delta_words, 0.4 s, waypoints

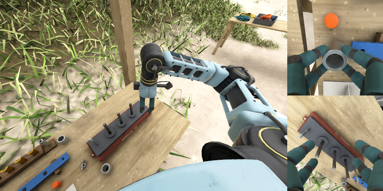R 9 384 277, -7 100 1, 4 2 -100, 67, tips 19 -42 131, 19 41 131, -19 41 131, -19 -41 131. L -703 611 -197, 0 100 0, 66 0 76, 21, tips 19 18 130, 19 -19 130, -19 -19 130, -19 19 130. Base. Camera 676, 0 77 64, 100 0 0

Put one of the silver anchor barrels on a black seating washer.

R right 16 up 9 tipright 4 close 1t500500500i500500500m500500500r500500500 L right 72 up 55 away 82 ccw 16 close 15t499483493i500527488m500527487r500474488 B500500500
